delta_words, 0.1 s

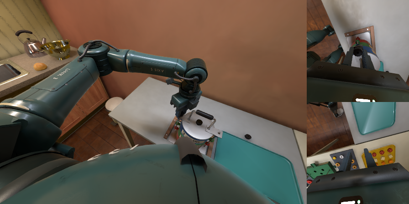R 548 327 -92, 0 100 1, 55 -1 84, 37. L 124 377 266, 0 100 0, 85 0 52, 26. Base. Head 16 49. Camera 563, 0 75 66, 100 0 0

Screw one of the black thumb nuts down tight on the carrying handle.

R right 0 L right 0 cw 28 close 3 B500500500
